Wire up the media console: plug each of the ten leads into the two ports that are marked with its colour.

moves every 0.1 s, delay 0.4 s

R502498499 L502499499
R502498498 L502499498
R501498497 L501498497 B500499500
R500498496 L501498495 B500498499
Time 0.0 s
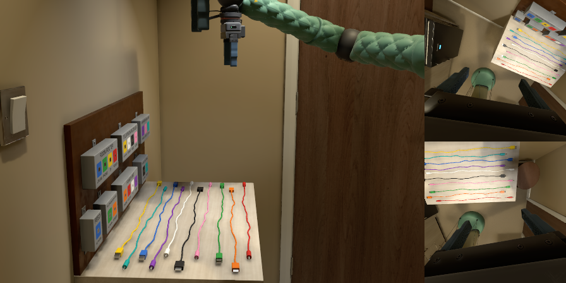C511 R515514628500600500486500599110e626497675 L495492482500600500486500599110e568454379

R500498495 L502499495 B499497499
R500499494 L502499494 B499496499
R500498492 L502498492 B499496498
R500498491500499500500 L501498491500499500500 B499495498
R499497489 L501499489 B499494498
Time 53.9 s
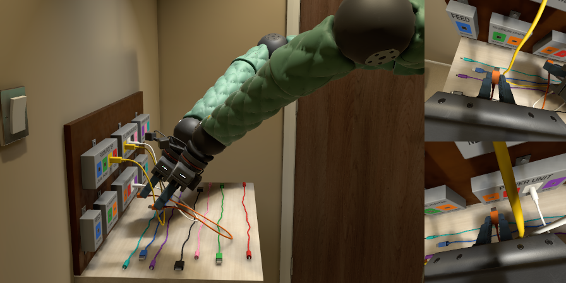C511 R452601563440580503505500600016e556501653 L467595525440580503505500600016e566489433

R490499501
R487499501
R488498502
R490498502
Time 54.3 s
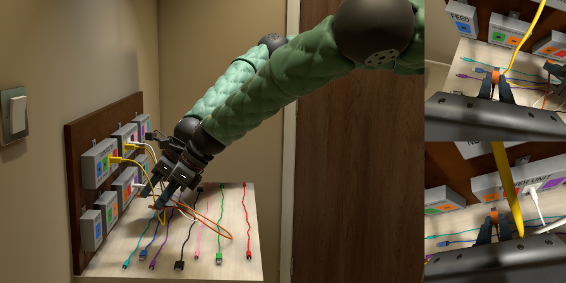C511 R451601563440580503505500600016e556501653 L467595525440580503505500600016e566489433

R493498501
R495498501
R494498501
R493498502
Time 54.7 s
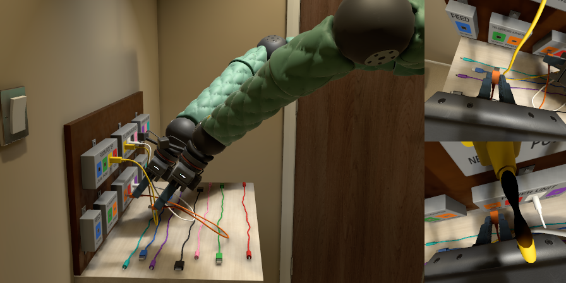C511 R446601563440580503505500600016e555503650 L467596525440580503505500600016e566489433

R492499502
R493499502
R494498502
hold
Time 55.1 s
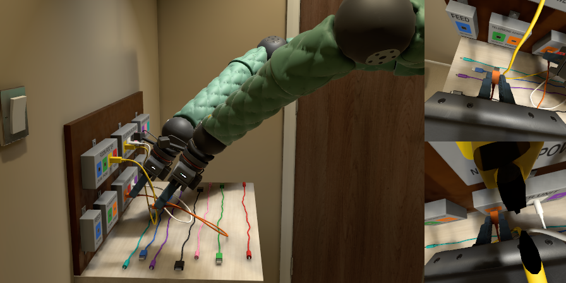C511 R444601563441580503505500600016e555504649 L467595525440580503505500600016e566489433

hold
R498499501
R501499501500500502511
R502499501
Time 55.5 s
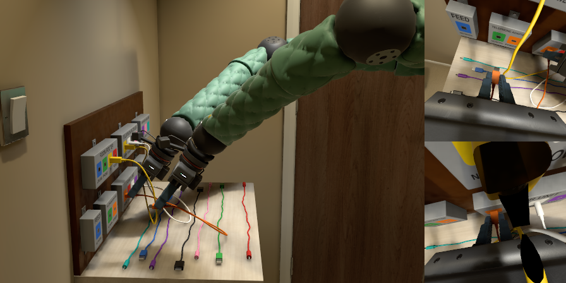C511 R443601563441581503505500600016e554504648 L467595525440580503505500600016e566490433

hold
R502498501499500500500
R503496501
R508492501 L502497501
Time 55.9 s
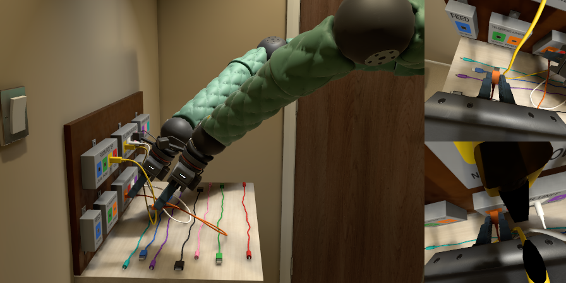C511 R443601563440580504505499600016e554504648 L466596525440580503505500600016e566490433

R514488500
R524480500e501489504
R534473499
R538467499
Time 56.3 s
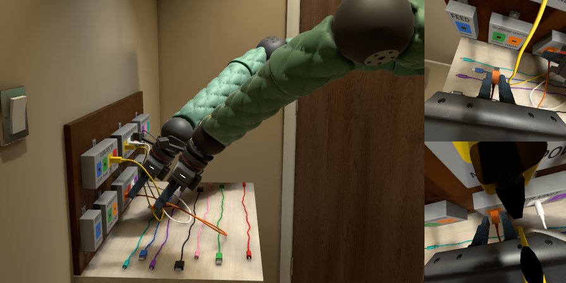C511 R445600563440580503505500600027e555503650 L467595525440580503505500600016e566489433

R542466498
R542465499
R542466500 L500499502
R540467508501502499500 L497502507
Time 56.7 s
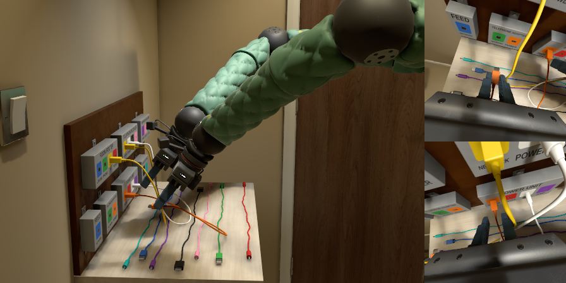C511 R455592563440580503505500600027e556496655 L467595525440580503505500600016e566489433

R537469517500505499500 L492506514e487509523
R528475529500508500500e512485521 L484510521
R517484537500509500500 L478510524
R510490531500507499500 L474507518
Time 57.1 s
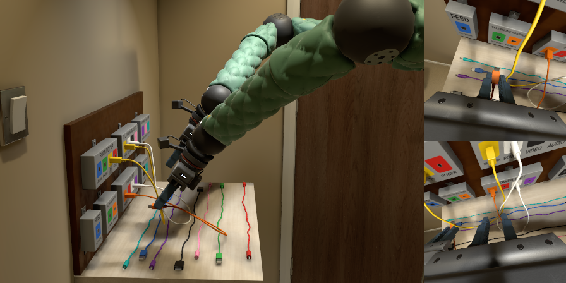C511 R473577563440580503505500600027e561485664 L466595525440580503505500600016e566489433

R506493521500505499500 L475503509
R504495511 L480499503e491508521
R504496506501502500500 L487498500
L494497500
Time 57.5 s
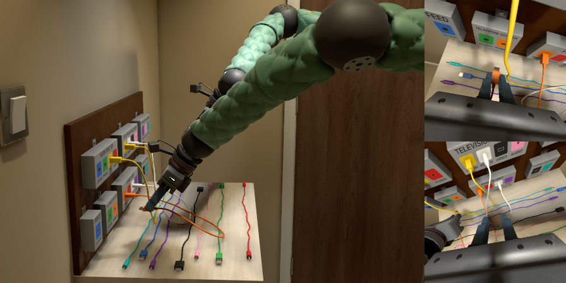C511 R483568576441580510517500599027e568476676 L457601534440580503505500600016e559494445

R502498501 L499498500
hold
hold
hold
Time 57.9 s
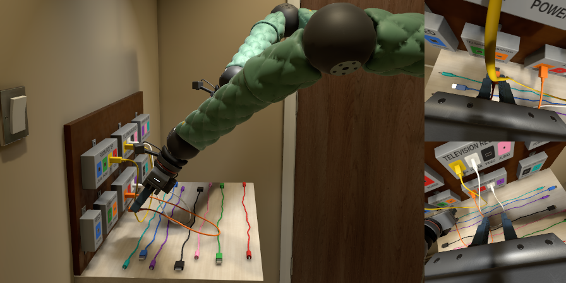C511 R484567580441580512520500598027e569475678 L450601535440580503505500600016e557495449

R501499500
hold
hold
R501499499 L501498499
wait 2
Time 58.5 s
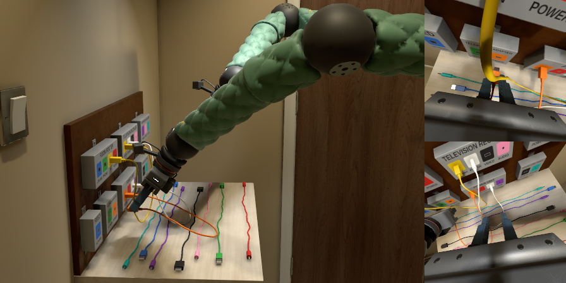C511 R484567580441580512520500598027e569475679 L450601535440580503505500600016e557495449

hold
L496499501
L491499501
L488498501
L488498501
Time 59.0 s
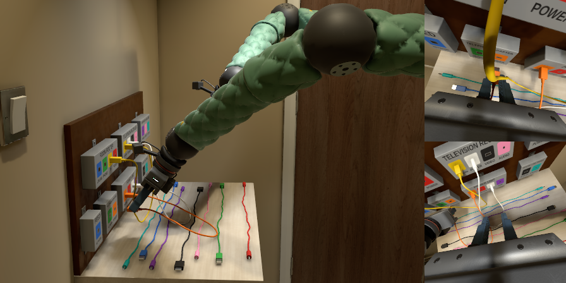C511 R484567579441580512520500598027e569475678 L450601535440580503505500600016e557495449

L490498502
L492498501
L495498501
L494498500e495507514
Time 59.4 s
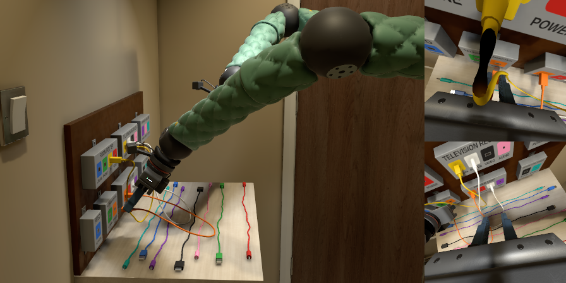C511 R484567580441580512520500598027e569475678 L444601535440580503505500600016e556496452

L492498500
L492498500
L492498500
L493498500
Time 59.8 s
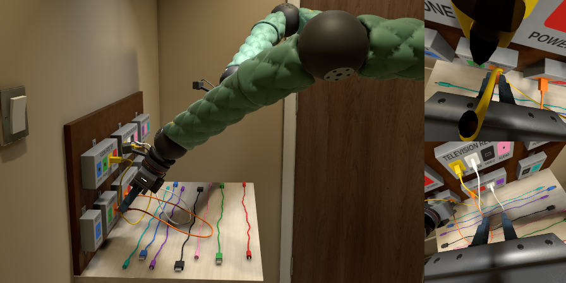C511 R484567579441580512520500598027e569475678 L442601535440580503505500600016e555497454

hold
L493498500500500502500
hold
hold
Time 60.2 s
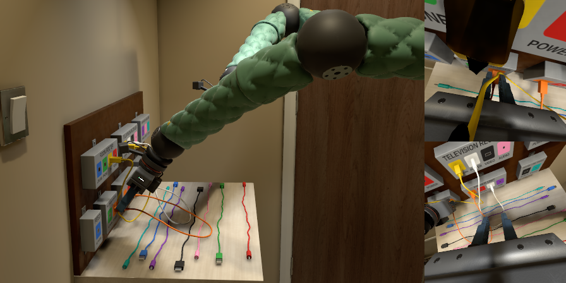C511 R484567579441580512520500598027e569475678 L441601535441581503505500600016e555497455

L497498500
L501499500500500502511
L502499500
hold
L502497500
L503495500
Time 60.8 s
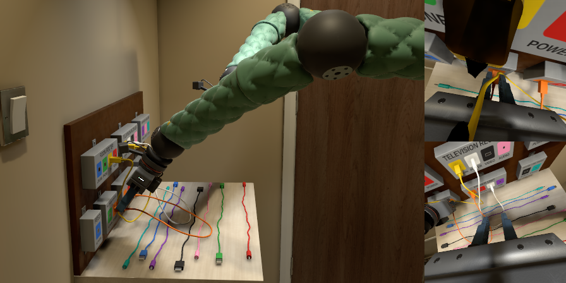C511 R484567579441580512520500598027e569475678 L441601535441581503505500600016e555497455

L508493499
L513489499
L523481498e503490494
L533473499
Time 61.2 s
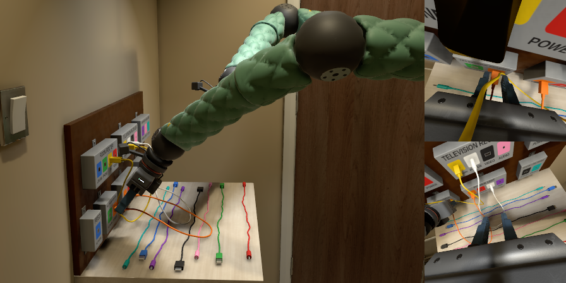C511 R483568580441580512520500598027e569475678 L441601535440580503505500600027e555497454

L537468498
L540468498e510483483
L540468497e511481484
R501499502500501500500 L540468497e511482485
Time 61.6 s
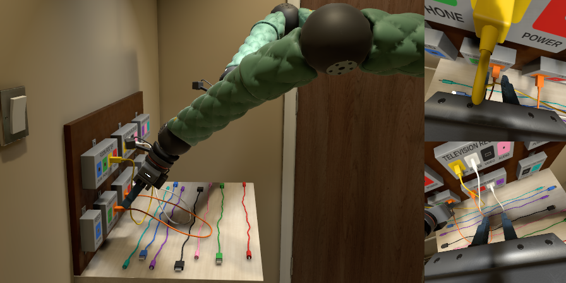C511 R484567579441580512520500598027e569475678 L448595535440580503505500600027e558490447

R501499508500506500500 L537470495500495499500e509485489
R501499515500511500500 L532473493500489499500e506487494
R500499520500515500500 L521482492500485500500e500494503
R500499523500518500500 L511488491500483500500e495499510
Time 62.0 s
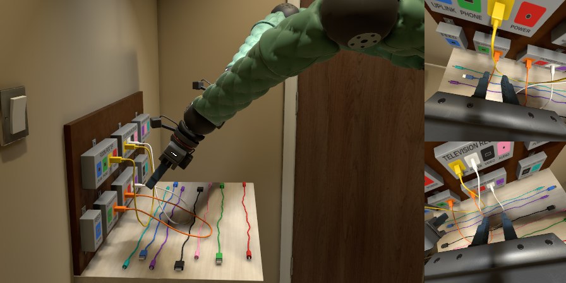C511 R484567579441580512520500598027e569475678 L463583534439579503505500600027e563482440

R501500524500519500500 L505494492499483499500e492502514
R501500525500520501500 L502495491499482500500e491503515
R501499524500519501500 L502497491500483500500e491505515
R502498524500519500500 L502497491500483500500e491504516
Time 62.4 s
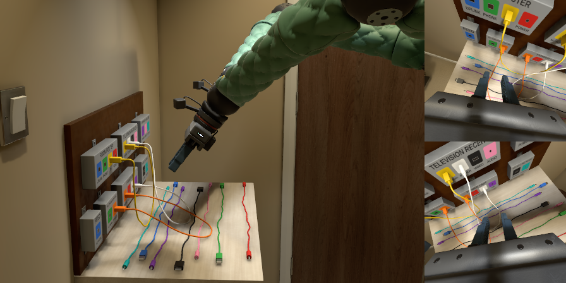C511 R484567585444580521534500594027e569475678 L476572531439579495492499600027e568475434

R502498524500519500500 L502496491500482500500
R502499524500519500497 L502496491500482500497
R501500524500519500500 L502497491500482500500
R501500524500519500500 L502497491499483500500
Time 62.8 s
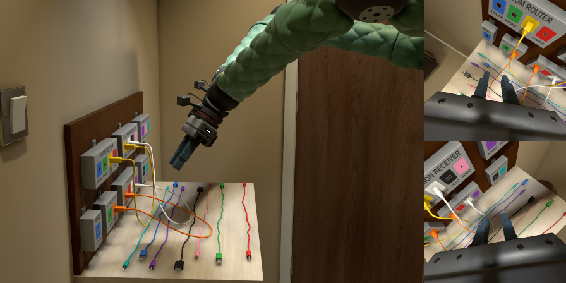C511 R483568595451580536560500580027e569476678 L477571527443580480466500594027e566474438

R501499524500519500500 L501497491499483500500e491505517
R501500524500520500500 L501497491500482500500e491506517
R500501524500519500500 L500498492500482500500e490510517
R498503523501518500500 L499501492500483500500e490513516
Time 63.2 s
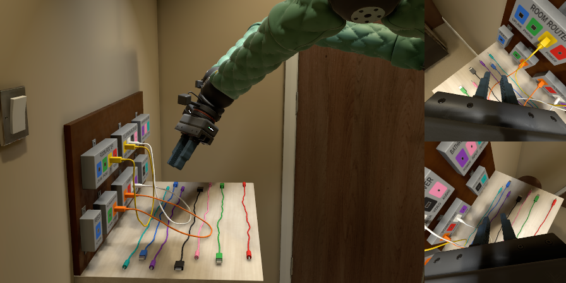C511 R484568605463580548580500560024e569477679 L477570523451580466443500582024e564474442

R495506523501519500500 L496503491500483501500e490513517
R492510524500519500500 L493507490500483500500
R484517524500517500500 L487516491500484500500
R477526522500515500500 L480524492500486500500
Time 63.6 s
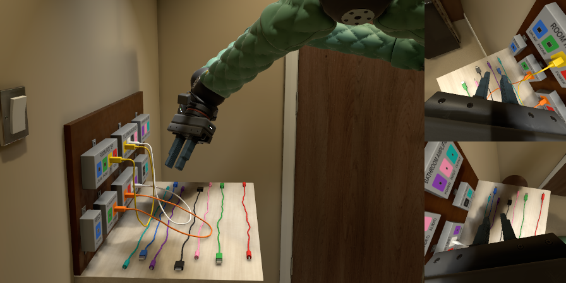C511 R483569617481580557595500532024e568481679 L477570519463580452421500561024e561475447

R470532516500509500500 L474531494500492500500e484534528
R468534510 L472534495e485533529
R472533509 L474533494e488533525
R479529511 L479529491e489533522
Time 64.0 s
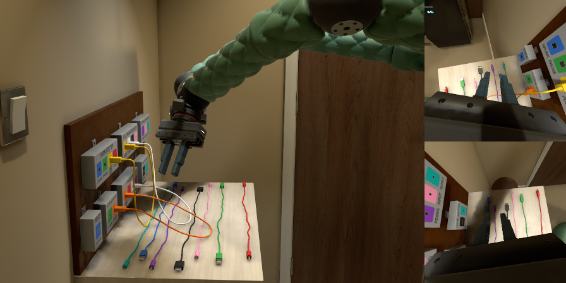C511 R479574626495580560600500508024e566486678 L473574515474580446410500543024e559480451

R489523514 L486522487
R496519516 L491519484
R500512514 L495513486
R501508510 L497509490
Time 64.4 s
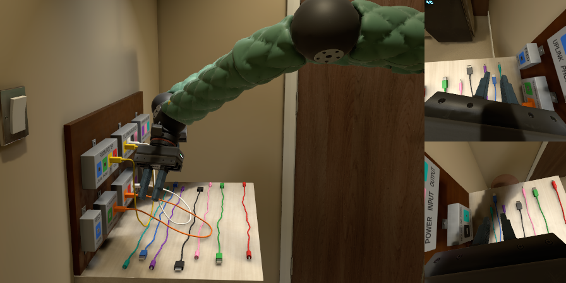C511 R464591633501580560600499499024e561500669 L460591512479580444407501536024e553493461

R501504505 L498504495
hold
R501499500
hold
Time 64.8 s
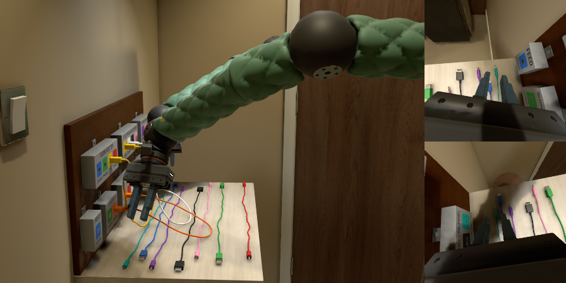C511 R462598638500580560600500500024e561503670 L456598507478580444407500536024e553497460

hold
hold
R501502502500501500497 L500503497
R501508504 L498509495
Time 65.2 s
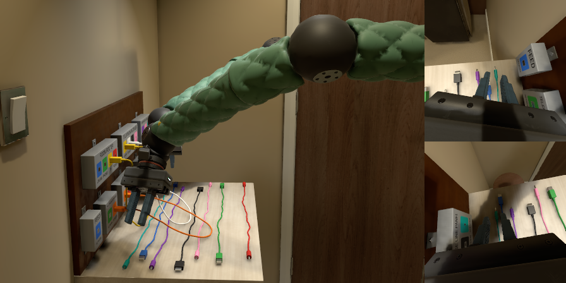C511 R461600640500580560600500500024e561504670 L455600506478580444407500536024e553498459

R501517509500502500500 L495518491e495521514
R500524512500503500500 L493525489
R500529512500503500500 L492529490
R499530507 L494529493500501500500
R499526504 L496526496
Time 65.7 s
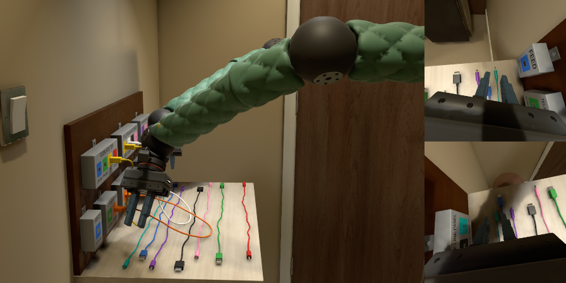C511 R462603641501580560600500499024e561507670 L455603504478580444407500536024e553501460

R500521501 L498521498e496526519
R501515500 L500515500e496519520
R501508500 L501508500e497516516
R501502500 L502503500e497517513
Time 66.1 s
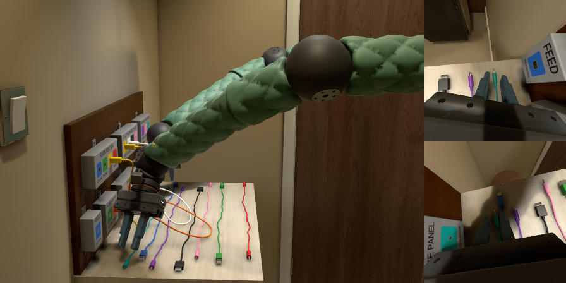C511 R461614645503580560600499495021e561513668 L451614501478580444407500537024e552508462

hold
R501499499
R501499499500501500479 L501499500500500500476
hold
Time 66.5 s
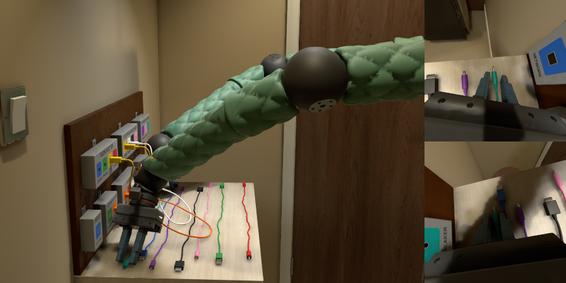C511 R460622646503580560600500495021e560518666 L451622500478580444407500537024e552513464

R501499500500500500500
R501499500
hold
hold
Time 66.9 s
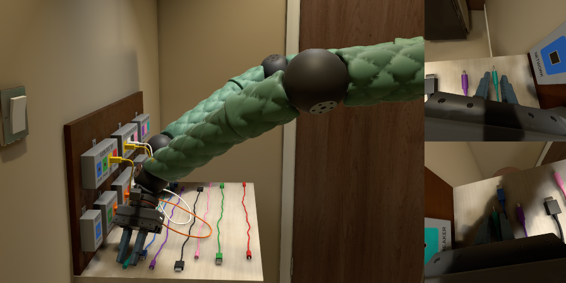C511 R460622646503580560600500495020e560519665 L451622500478580444407500537016e552513465

R502492500 L502492499
R504483499 L503483500
R505469498e498489496 L505469501
R507459497 L508460502
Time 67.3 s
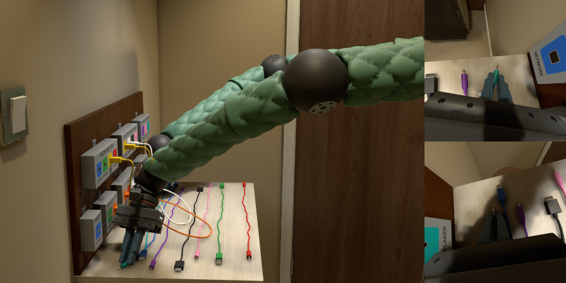C511 R460622645503580560600500495009e560519665 L451622500478580444407500537010e552513465

R508454497 L510453501
R511452497500500500500 L513453501e501480497
R519456496500499500500 L520457501500499500500e503479494
R529463497500498500500 L530463501500498500500e505480490
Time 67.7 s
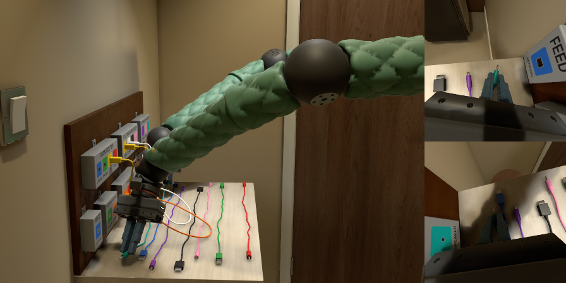C511 R461614645503580560600500495009e560514668 L452613501478580444407500537010e552508462

R541476496500496499500 L542475499500497500500e507487484
R549486496500496499500 L550485498500497500500e508490482
R554493496500495499500 L556493497500497499500e508496481
R555495495500495500500 L556496497500497499500e507498484
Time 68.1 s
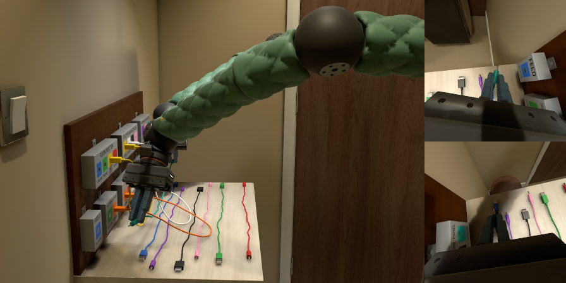C511 R470593643501580560600501497009e565498679 L461593501478580444407500536010e556492453

R555496495500495499500 L555497497500496499500e507499485
R554497496501495499500 L555497497500496499500e507499486
R554498496500496499500 L556498497500496500500e507501486
R552500497500498499500 L553500497500495500500e506503488
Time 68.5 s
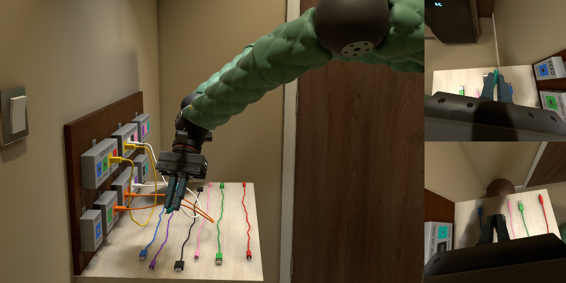C511 R492589641496580560600501505009e574491693 L483589501480580443405499533010e562485441

R540508501500504500500 L541508497500489499500
R523520506500510500500 L523519498500485499500
R507535507500512499500 L507534498499485499500
R498544506500510499500e486527486 L497544499500489500500e486533517
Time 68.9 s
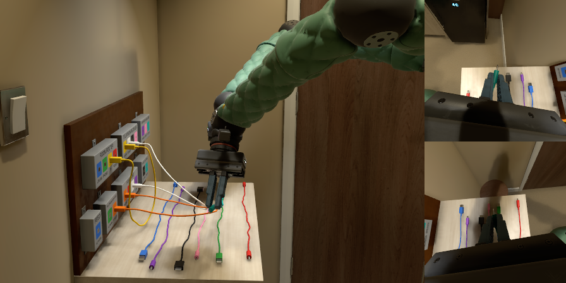C511 R512588640493580560599500511009e580488700 L504588500482580442404499528010e566483434

R497546503500506500500 L497547500500494500500e487532518
R500542501 L500542500e492537510
R503536500 L503536500e496544503
R503527499 L502528499
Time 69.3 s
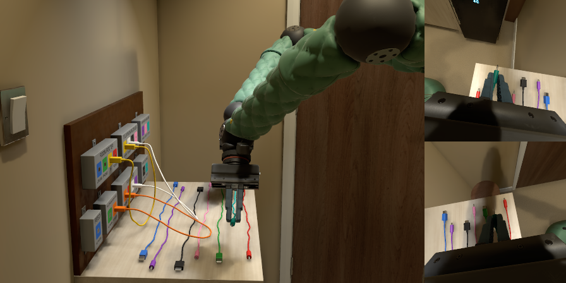C511 R520599642501580560600500498009e581494704 L512599499495580440400500509010e565490433

R501519499 L501520499
R501514500 L501513500
L501506500
R501500500
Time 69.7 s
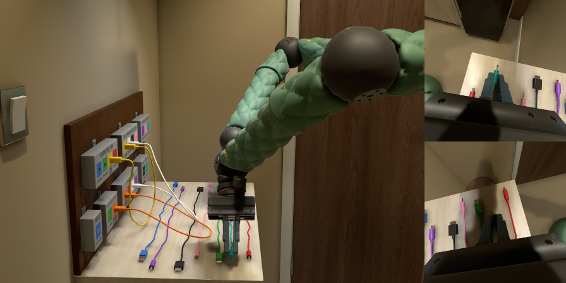C511 R519617643503580560600500495009e577503700 L511617499497580440400500505010e563504436

hold
hold
R501498500500500500511 L500498499500500500511
hold
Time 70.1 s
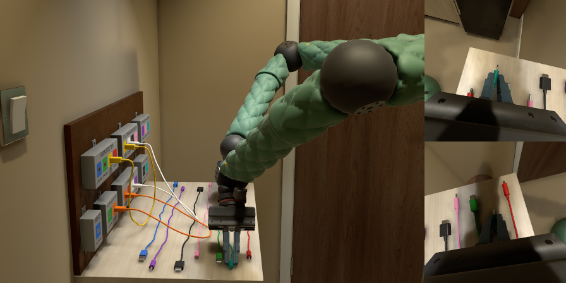C511 R519622643503580560600500495009e576507698 L511622499497580440400500506010e562509437

hold
hold
R501497499 L502497500
R501491499 L502492500
R501483500 L501484500
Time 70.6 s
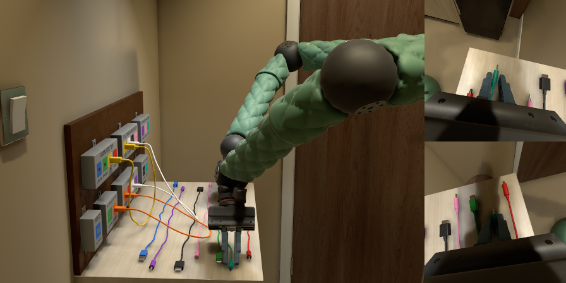C511 R519622643503580560600500495020e576507698 L511622499497580440400500506021e562509437

R501470500e499499498 L501470500e500487500
R500458499e502482501 L500458500e501480497
R496451497 L496451502e501477500
R490449494500500500504 L491450505500500500504e499481504
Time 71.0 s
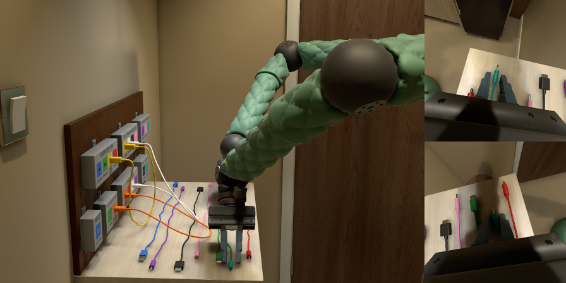C511 R519621643503580560600500495020e577507698 L511621499497580440400500506021e562509437

R480453489 L482453511e495483512
R471457486501500500503 L473458514500500500507e491484521
R466462483 L468462517
R464463482500500500503 L466462519500500500503
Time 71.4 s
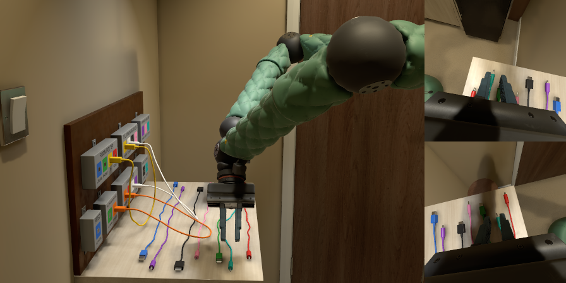C511 R518605643503580560600500495020e579498701 L510605500497580440400500506021e564499434

R463466480 L465466520
R462473481 L465473519e485497536
R471501488 L474502511e485510533
R482528495 L482528505e488524524
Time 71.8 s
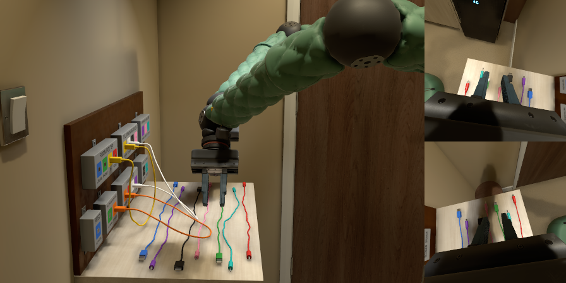C511 R506586637503580560600500495028e576489695 L499586506497580440400500506028e562491439

R492541504 L492542496e491531515
R499539511 L497539489e494529508
R503531515 L501531484e497524502
R504521516 L502521483e499518499
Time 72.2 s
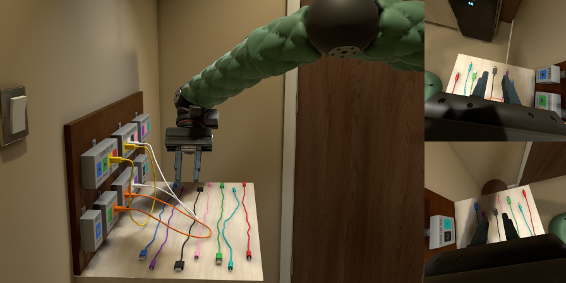C511 R491578630503580560600500495031e569487684 L485578513497580440400500505031e558488450

R504514514 L502513485
R502508510 L501509489
R501504506 L500505494
hold
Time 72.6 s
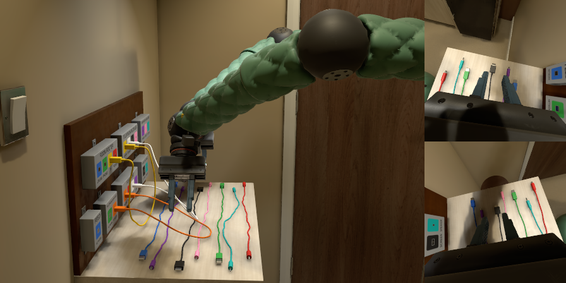C511 R488595633503580560600500495031e568496683 L482595509497580440400500506031e556497451

L501499499
hold
R501498499
L501498500
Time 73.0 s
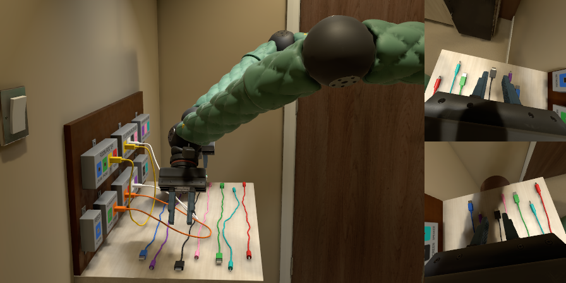C511 R489600638503580560600500495031e569498686 L482600505496580440400500506031e557500449

hold
hold
hold
L501499500
hold
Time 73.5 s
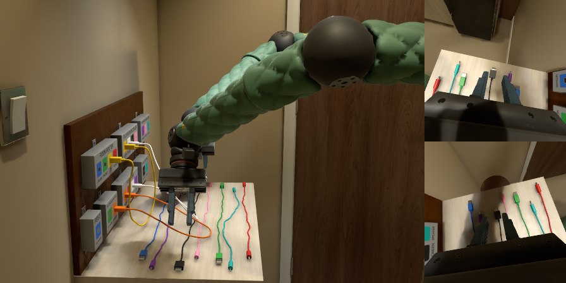C511 R489600638503580560600500495031e569498686 L482600505496580440400500506031e557500448

L501498500
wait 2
R501503502 L501503498
R502508505500501500500 L501509495
R502517510 L501517491
R502525513 L500525488500499500500e497519507
R503530512 L501530489
